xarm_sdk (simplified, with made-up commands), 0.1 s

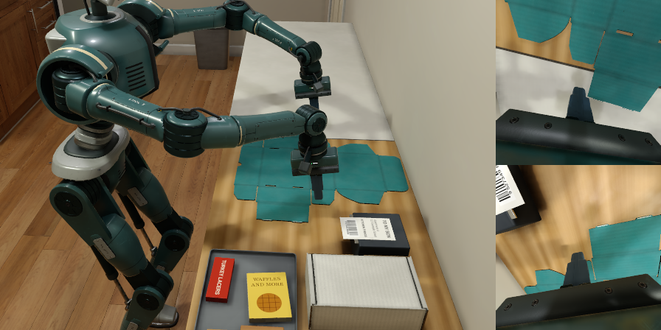R 618 -171 927, 17 1 -99, -98 -6 -17, 0. L 589 262 928, 17 2 -99, -98 -7 -17, 0. Base. Camera 607 -1213 1673, -13 83 -54, 99 16 0
right.set_servo_cartesian([617.9, -170.8, 927.5, -170.4, 0.2, -86.5])
right.set_gripper_position(0)
left.set_servo_cartesian([588.9, 262.3, 927.6, -170.3, 0.4, -85.6])
left.set_gripper_position(0)
base.move(0.0, 0.0, 0.0)

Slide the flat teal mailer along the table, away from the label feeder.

right.set_servo_cartesian([617.0, -169.9, 923.2, -170.2, 0.2, -86.2])
left.set_servo_cartesian([589.0, 262.1, 923.1, -170.2, 0.4, -85.8])
base.move(-0.1, 0.0, 0.0)
